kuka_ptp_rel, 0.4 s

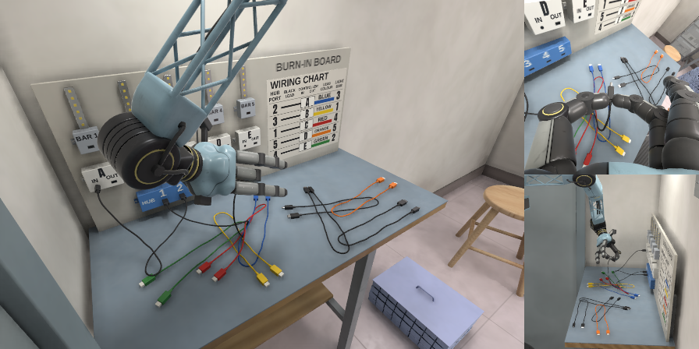R joints -13 82 45 96 73 -92 51, 656 306 181, 53 -58 -61, -57 -78 26, 3, tips 0 -16 158, 30 95 176, 0 11 160, -30 94 176. Torso joints 774. Camera 146 392 505, 83 -22 -51, -27 -96 -3

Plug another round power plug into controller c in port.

PTP_REL {A1 -2.52, A2 -2.31, A3 -4.15, A4 -1.68, A5 -12.34, A6 11.04, A7 -17.21}
GRIP(0.4)
SET_thumb({thumb_x 0.0, thumb_y 2.0, thumb_z 0.0})
SET_middle({middle_x 0.0, middle_y -1.0, middle_z -1.0})
